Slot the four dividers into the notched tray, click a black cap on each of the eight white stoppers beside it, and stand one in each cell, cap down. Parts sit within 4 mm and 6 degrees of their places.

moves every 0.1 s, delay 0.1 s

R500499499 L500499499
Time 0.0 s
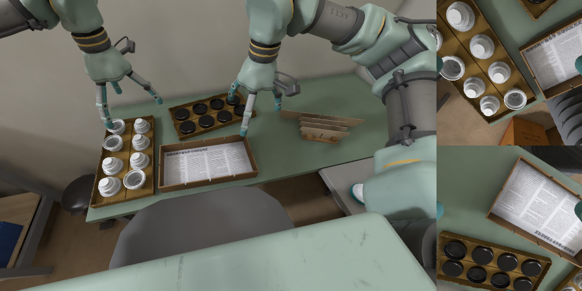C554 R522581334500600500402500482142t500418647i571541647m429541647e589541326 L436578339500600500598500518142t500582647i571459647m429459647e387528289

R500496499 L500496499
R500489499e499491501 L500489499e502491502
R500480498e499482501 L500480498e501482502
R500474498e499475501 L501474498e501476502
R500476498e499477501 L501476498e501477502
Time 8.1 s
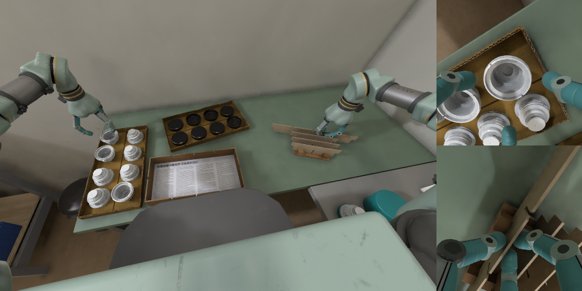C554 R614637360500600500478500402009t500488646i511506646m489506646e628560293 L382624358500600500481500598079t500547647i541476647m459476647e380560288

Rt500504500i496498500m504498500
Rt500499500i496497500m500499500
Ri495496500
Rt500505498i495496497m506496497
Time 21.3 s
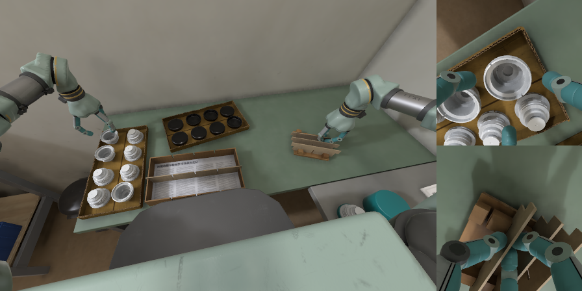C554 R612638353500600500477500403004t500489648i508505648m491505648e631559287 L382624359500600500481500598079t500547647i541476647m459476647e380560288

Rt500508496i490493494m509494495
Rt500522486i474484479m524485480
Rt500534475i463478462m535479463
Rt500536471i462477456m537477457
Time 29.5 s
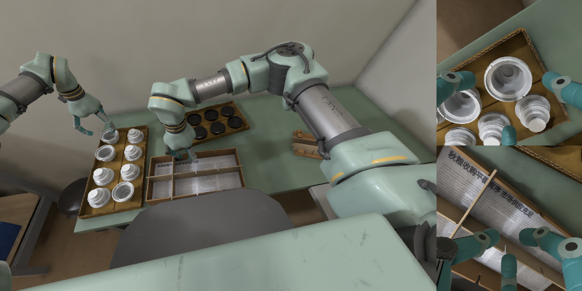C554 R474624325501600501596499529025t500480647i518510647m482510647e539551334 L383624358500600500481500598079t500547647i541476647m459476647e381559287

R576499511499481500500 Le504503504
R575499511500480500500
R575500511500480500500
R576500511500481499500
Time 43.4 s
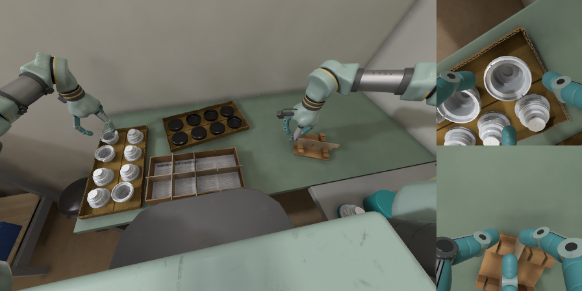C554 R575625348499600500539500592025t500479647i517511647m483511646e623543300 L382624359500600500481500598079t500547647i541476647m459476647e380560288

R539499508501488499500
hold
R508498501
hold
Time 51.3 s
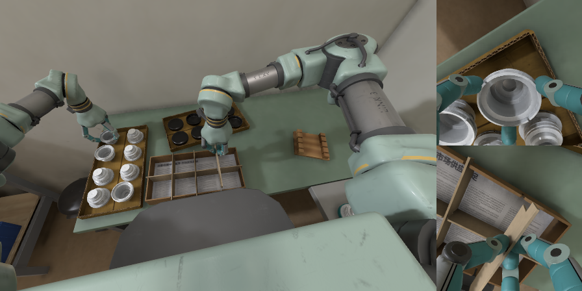C554 R498622328500600500599500514000t500492646i505505645m495505645e567547333 L382636357500600500481500598061t500538646i533480646m467480646e381566287

hold
hold
hold
R499506500500500499500
R497513500
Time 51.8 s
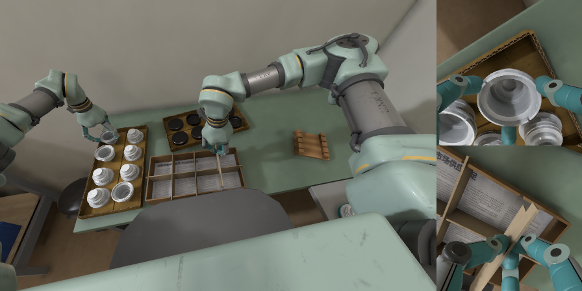C554 R499622328500600500599500514000t500492646i505505645m495505645e567547333 L382636357500600500481500598061t500538646i533480646m467480646e381566287

R497519500
R499520500500500499500
R501520499
R501520499
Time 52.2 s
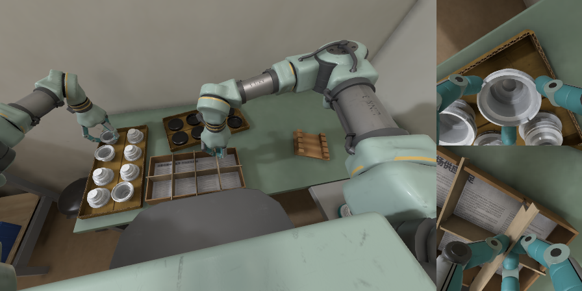C554 R498628328501600500599499514000t500492646i505505645m495505645e565550333 L382636357500600500481500598061t500538646i533480646m467480646e382566287

R501520499
R501520499
R501519499
R501518499
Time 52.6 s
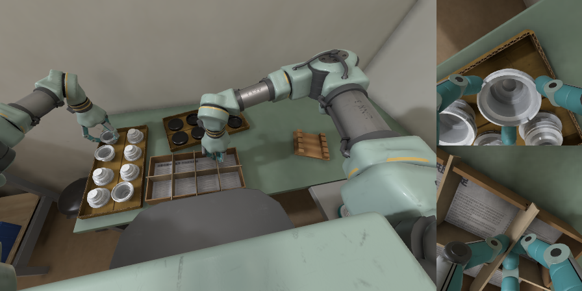C554 R498635328502600500599498514000t500492646i505505645m495505645e564555334 L382636357500600500481500598061t500538646i533480646m467480646e381566287

R501512499
hold
R501502499
Lt500474491i467521483m534519483
hold
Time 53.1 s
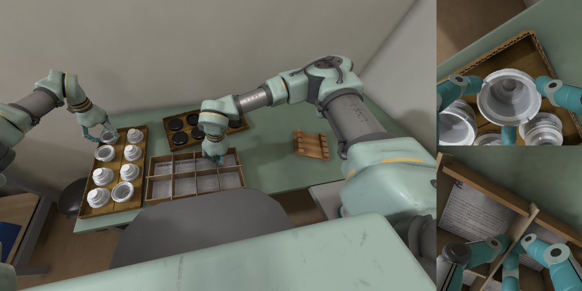C554 R498639328502600500599498514000t500492646i505505645m495505645e564558334 L382636358500600500481500598061t500538646i533480646m467480646e381567287

hold
Rt500518489i478486483m522486483
Rt500500501i499500500m501500500
Rt500499500i501501500m499501500
Rt500498500i502501500m498501500
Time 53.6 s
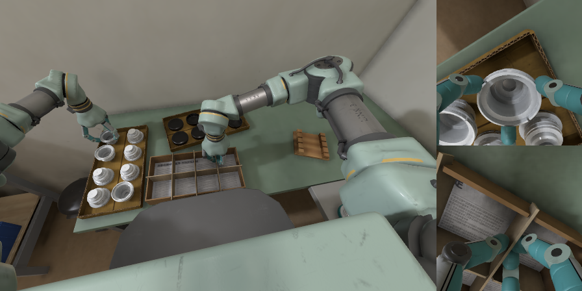C554 R498639328501600500599498514001t500491647i506506646m494506646e564558334 L382636358500600500481500598061t500538646i533481646m467480646e382567287

Rt500497499i502501499m498501499
Rt500492500i507503500m493503500
Rt500488500i509503500m491503500
Rt500492501i508503501m492503501
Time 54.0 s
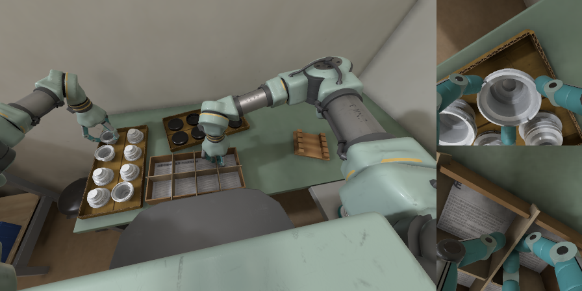C554 R498640328502600500599498514012t500485646i510508646m490508646e564558334 L382636357500600500481500598061t500538646i533481646m467480646e382566287

Ri505502501
Rm497501500
R501491499t500501500i502500500m498500500 L501494499
R501478499 L501484499
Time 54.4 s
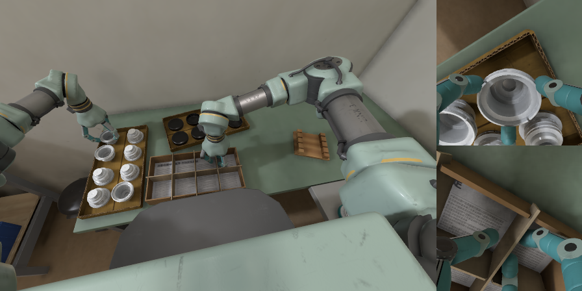C554 R498639328502600500599498514024t500479647i517511647m483510646e564558334 L382636357500600500481500598061t500538646i533481646m467480646e381566287

R501461500499502502500 L502469499
R502446501499505506500 L504455498500500499500
R503443502497510511500 L509447495501500496500i466519483m534520483
R504450503495516516500 L517444492502500491500
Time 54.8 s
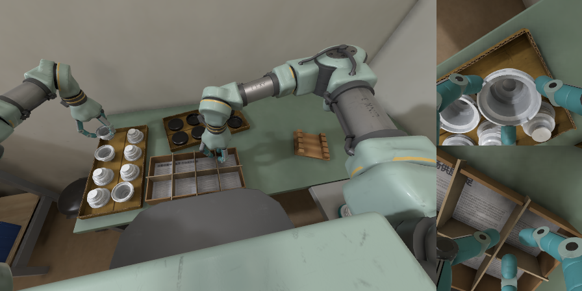C554 R498627328498600500599502511025t500480647i518510647m482510646e566552333 L382626357501600500481500598061t500538646i533481646m467480646e381562286

R505460504493520520500 L526447489503500485500
R505466506491522522500 L534454487503500479500
R504469506490523523500 L540461485504500475500
R504470506488523523500 L543467484505500473500
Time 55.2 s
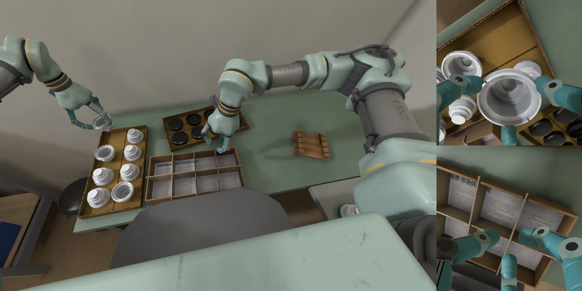C554 R498614330476597495596524488025t500480647i518510647m482510646e581551330 L391610355518598503481500598061t500538646i533480646m467480646e376555282

R504470506486522523500 L544469483505500473500
R504470506485521522500 L545470482505500473500
R504470506484520522500 L546470482505500473500
R504470506482520522500 L546470482505500472500
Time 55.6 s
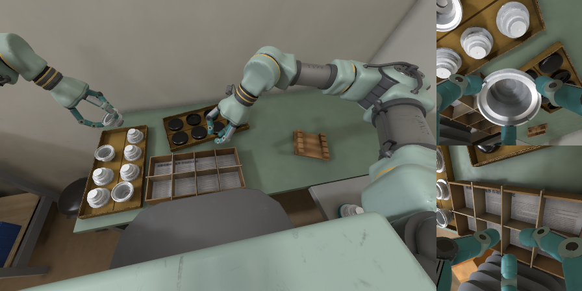C554 R498604332450586490581542460025t500480647i518510647m482510646e595558324 L406600349546588509481500598061t500538646i533480646m467480646e371558276

R504470506481519522500 L545471483505500472500
R504470506479518521500 L545471483505500472500e497530487
R504470506479516521500 L545471483505500472500
R503471506478515521500 L545471483505500472500
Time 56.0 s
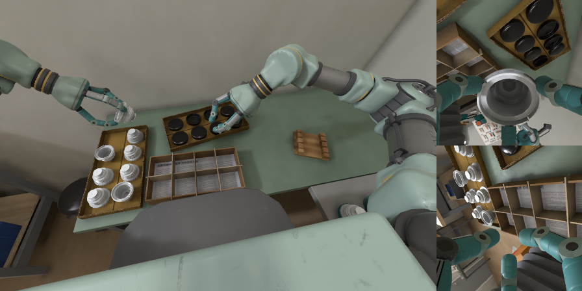C554 R499592334426566486556547432025t500480647i518510647m482510646e606566316 L424589344573567514481500598061t500538646i533480646m467480646e367568269

R503471506477513521500 L545472483505500472500
R503471506475512521500 L546472483506500472500
R503471506474511520500 L546472483506500472500
R503471506474510520500 L547472483506500472500
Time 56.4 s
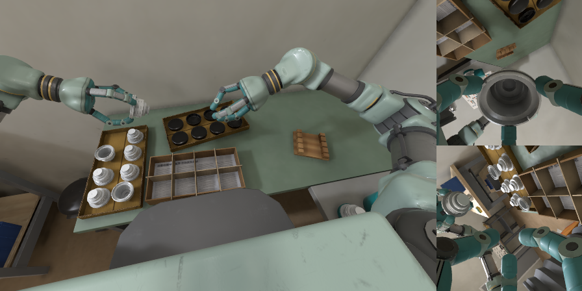C554 R499583337411543483534536413025t500480647i518510647m482510646e610572311 L439580339590540517481500598061t500538646i533480646m467480646e368579264

R502471505474508520500 L547472483505500472500
R502471505473506520500 L548472483505500473500
R496472503474504520500 L549476487504500476500
R485474501475503518500 L551481492503500482500
